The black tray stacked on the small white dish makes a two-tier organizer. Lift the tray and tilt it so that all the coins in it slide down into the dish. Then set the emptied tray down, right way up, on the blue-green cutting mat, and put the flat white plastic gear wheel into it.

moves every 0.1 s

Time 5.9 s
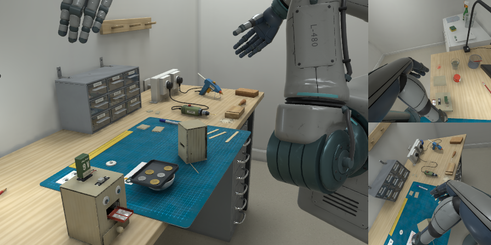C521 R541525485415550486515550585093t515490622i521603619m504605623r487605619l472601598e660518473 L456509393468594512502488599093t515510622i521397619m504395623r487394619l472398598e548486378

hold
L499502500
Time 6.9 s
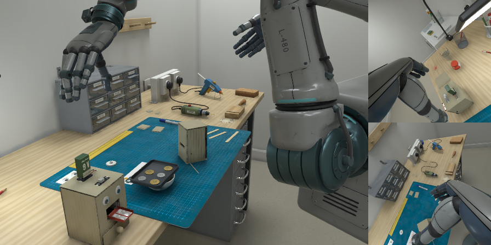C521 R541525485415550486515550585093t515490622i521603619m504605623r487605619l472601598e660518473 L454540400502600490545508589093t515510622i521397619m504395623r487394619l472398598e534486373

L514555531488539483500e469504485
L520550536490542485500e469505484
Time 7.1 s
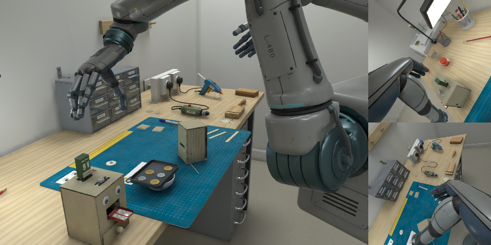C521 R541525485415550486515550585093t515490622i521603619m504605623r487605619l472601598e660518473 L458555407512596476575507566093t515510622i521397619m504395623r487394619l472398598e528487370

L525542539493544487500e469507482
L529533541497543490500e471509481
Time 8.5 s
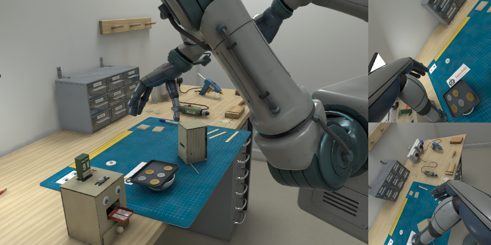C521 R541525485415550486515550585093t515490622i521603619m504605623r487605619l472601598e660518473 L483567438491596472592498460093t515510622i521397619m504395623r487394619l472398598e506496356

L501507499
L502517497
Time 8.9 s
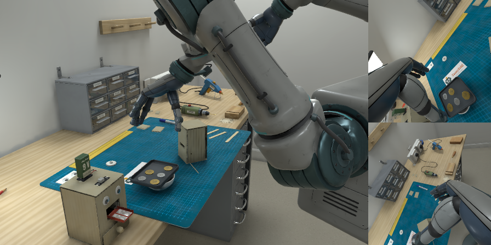C521 R541525485415550486515550585093t515490622i521603619m504605623r487605619l472601598e660518473 L484576437490596472592498460093t515510622i521397619m504395623r487394619l472398598e504497357

L501542499
L501543500499500499500
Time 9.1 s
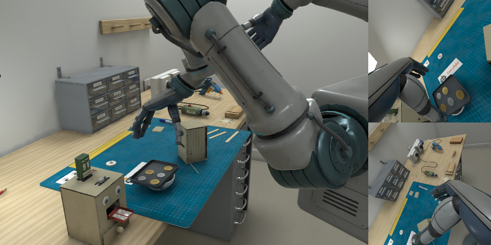C521 R541525485415550486515550585093t515490622i521603619m504605623r487605619l472601598e660518473 L484583437490596472592498461093t515510622i521397619m504395623r487394619l472398598e502499360

L501540500
L500535500
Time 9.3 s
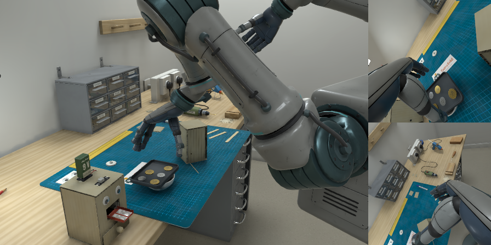C521 R541525485415550486515550585093t515490622i521603619m504605623r487605619l472601598e660518473 L484594437491595471592496460093t515510622i521397619m504395623r487394619l472398598e500501364

L500529500
L500525500
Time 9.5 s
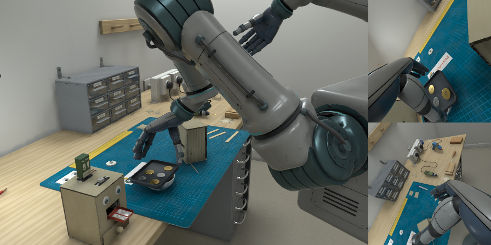C521 R541525485415550486515550585093t515490622i521603619m504605623r487605619l472601598e660518473 L484600436491595471592496460093t515510622i521397619m504395623r487394619l472398598e498503367

L500520500
L500514500
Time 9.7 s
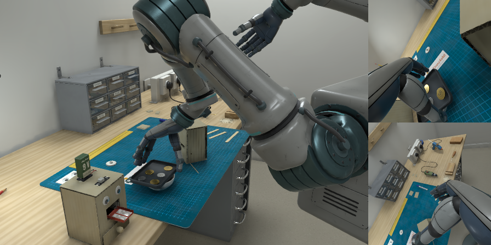C521 R541525485415550486515550585093t515490622i521603619m504605623r487605619l472601598e660518473 L484604437491595471592497460093t515510622i521397619m504395623r487394619l472398598e497505369

L500508500
hold
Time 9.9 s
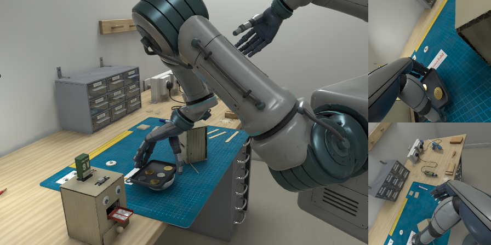C521 R541525485415550486515550585093t515490622i521603619m504605623r487605619l472601598e660518473 L484605436491595471592497460093t515510622i521397619m504395623r487394619l472398598e497506370

hold
Lt500498500i500502501m500502500r500502500l500502501
Lt500491500i500507502m500507500r500508500l500505503
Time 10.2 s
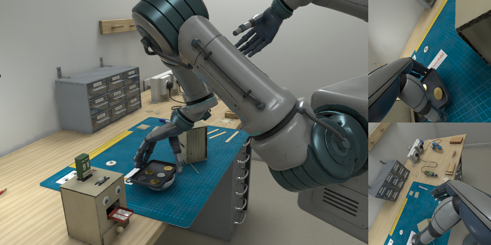C521 R541525485415550486515550585093t515490622i521603619m504605623r487605619l472601598e660518473 L484605436491595471592497460093t515509622i521397619m504396623r488396620l472399599e497506370

Lt500489502i500505502m500503501r500506500l500504502
Lt500495500m500505500r500504500
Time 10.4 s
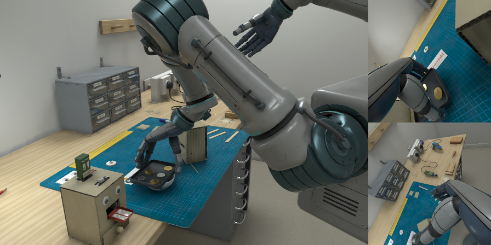C521 R541525485415550486515550585093t515490622i521603619m504605623r487605619l472601598e660518473 L484605436491595471592497460090t515505622i521400620m504400623r488401620l472402601e497506370

Lt500502500i500498500m500504500r500504500l500503501
Lm500503499r500504500l500503502
Lm500499500
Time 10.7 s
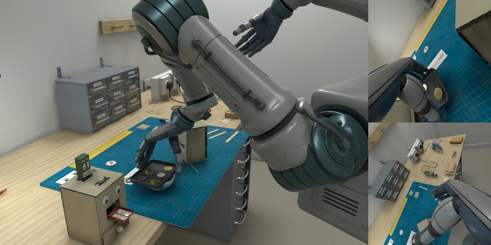C521 R541525485415550486515550585093t515490622i521603619m504605623r487605619l472601598e660518473 L484605436491595471592497460091t515506622i521399620m504402623r488403620l472405602e497506370

Lt500486501i500507502m500502500
Lt501471501i499514503m500506501
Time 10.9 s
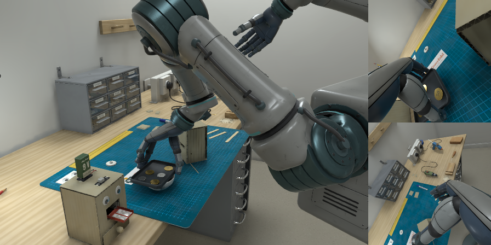C521 R541525485415550486515550585093t515490622i521603619m504605623r487605619l472601598e660518473 L484605436491595471592497460090t515506622i521400620m504402623r488404619l472406602e497506370

Lt502462498i499518503m500510500r500505501
Lr500506501
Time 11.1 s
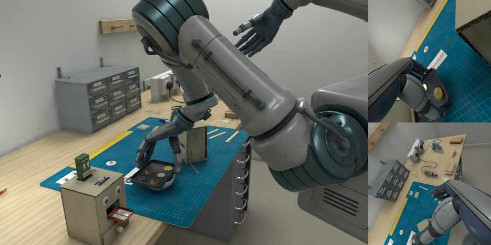C521 R541525485415550486515550585093t515490622i521603619m504605623r487605619l472601598e660518473 L484605436491595471592497460086t515503623i521401621m504403623r487404619l472406602e497506370

L500497500i500518503m500510500
L500493500500499500500t501465497
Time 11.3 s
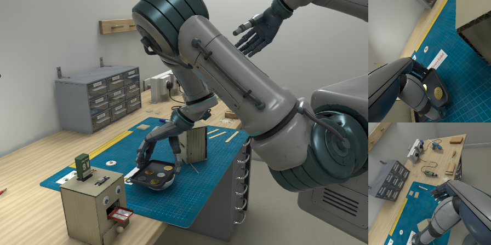C521 R541525485415550486515550585093t515490622i521603619m504605623r487605619l472601598e660518473 L484605436491595471592497460085t516502623i521401621m504403623r487404620l472406602e497506370

L498492501501497499500
L496494503502495497500
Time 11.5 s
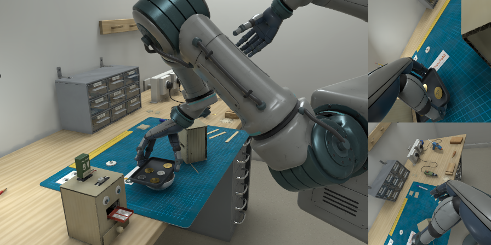C521 R541525485415550486515550585093t515490622i521603619m504605623r487605619l472601598e660518473 L484603437492596472593496462085t516502623i521401620m504402623r487405620l472406602e497505369

L494494503503493495500
L492493504504491494500
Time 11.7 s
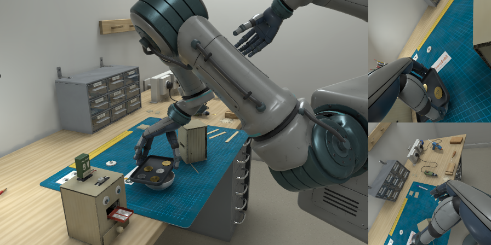C521 R541525485415550486515550585093t515490622i521603619m504605623r487605619l472601598e660518473 L483602437497596473594494467085t516502622i521400620m504402623r487406620l472406602e496506368

L491493504505489494500
L490493504506487493500
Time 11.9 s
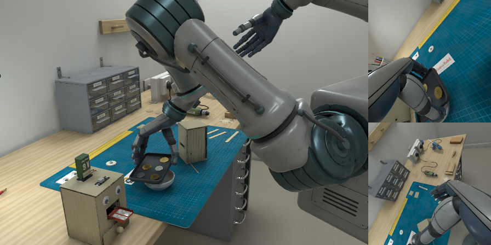C521 R541525485415550486515550585093t515490622i521603619m504605623r487605619l472601598e660518473 L482600438502597476596491472085t516502622i521400620m504402623r487406620l472406602e495507366

L489492504507486493500t499466497i500520503m500511500
L488492504507486492500
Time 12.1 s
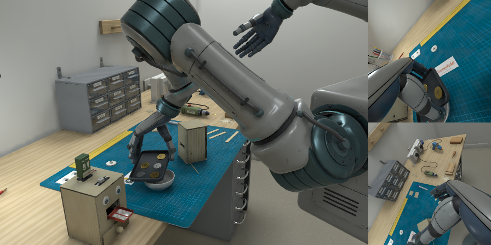C521 R541525485415550486515550585093t515490622i521603619m504605623r487605619l472601598e660518473 L479599440511598483598486484085t516502622i521400620m504402623r487406620l472406602e493508364

L488492504508486493500
L489491503509485493500
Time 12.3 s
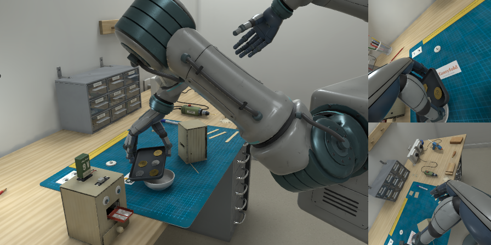C521 R541525485415550486515550585093t515490622i521603619m504605623r487605619l472601598e660518473 L477597441518598490598482494085t514502622i521401621m505402623r487407620l472406602e491510362

L489491502509485494500
L489491501509485494500
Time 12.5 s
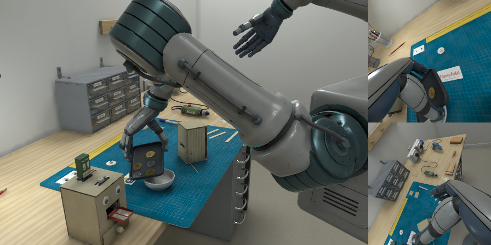C521 R541525485415550486515550585093t515490622i521603619m504605623r487605619l472601598e660518473 L476595441522597497597478501085t514502622i521401621m505402623r487407620l472406602e490511359

L490492501509485495500t503465498i500519503r501502500
L491492500510485495500
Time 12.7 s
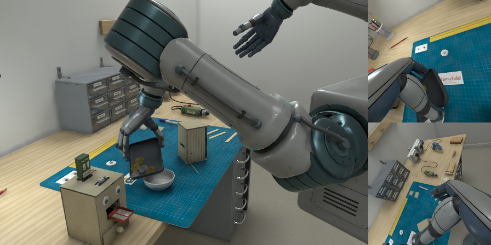C521 R541525485415550486515550585093t515490622i521603619m504605623r487605619l472601598e660518473 L473593442527596509595473513085t514502622i521401621m505402623r487407620l472406602e489513357

L492492499509487496500
L494493499508489497500
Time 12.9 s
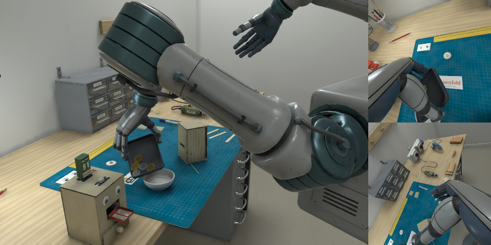C521 R541525485415550486515550585093t515490622i521603619m504605623r487605619l472601598e660518473 L471591442528594518593468521085t514502623i522401620m505402623r488407620l472406602e488514354

L495495499507490498500
L497496499505492498500
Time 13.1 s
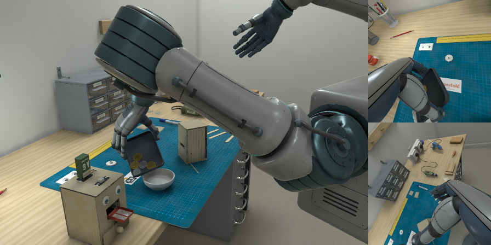C521 R541525485415550486515550585093t515490622i521603619m504605623r487605619l472601598e660518473 L470590442528593526590466526085t514502623i522401620m505402623r488407620l472406602e487515351

L498497499503495499500
hold
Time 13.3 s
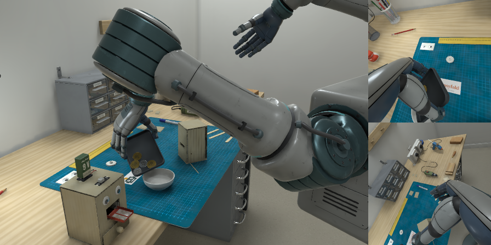C521 R541525485415550486515550585093t515490622i521603619m504605623r487605619l472601598e660518473 L469589442528592529589464529085t514502623i522401620m505402623r488407620l472406602e487516350

hold
L498498499501497499500
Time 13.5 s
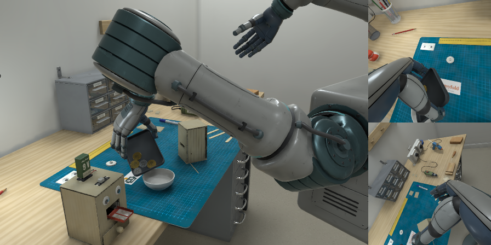C521 R541525485415550486515550585093t515490622i521603619m504605623r487605619l472601598e660518473 L469589442527592530589464529085t514502623i522401620m505402623r488407620l472406602e487516350

L497496498502493498500
L496495497505490498500
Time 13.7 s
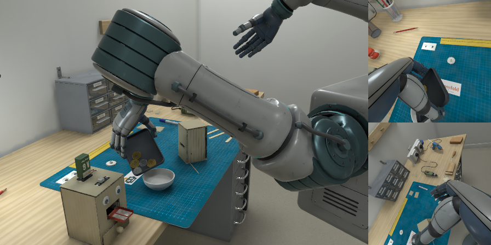C521 R541525485415550486515550585093t515490622i521603619m504605623r487605619l472601598e660518473 L469589442527591531587463531085t514502623i522401620m505402623r488407620l472406602e487516349

L497495496508487499500t504465497i499519503m498512500r500503500
L498495494510485501500
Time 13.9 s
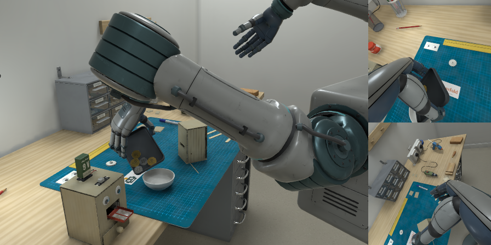C521 R541525485415550486515550585093t515490622i521603619m504605623r487605619l472601598e660518473 L468588442525589538584460537085t515502623i522401620m505402623r488407620l472406602e486517346

L499494494511485502500
L500495493510485503500t501466497r501498500
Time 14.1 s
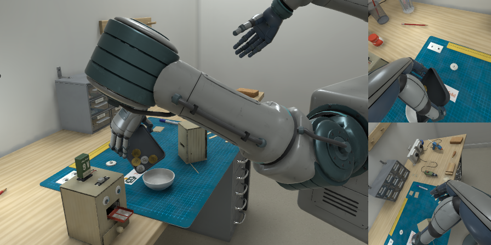C521 R541525485415550486515550585093t515490622i521603619m504605623r487605619l472601598e660518473 L467586441518585550579458545085t517502623i521401620m503402623r487408620l472406602e486518342

L502496493509485504500
L504496493509484506500
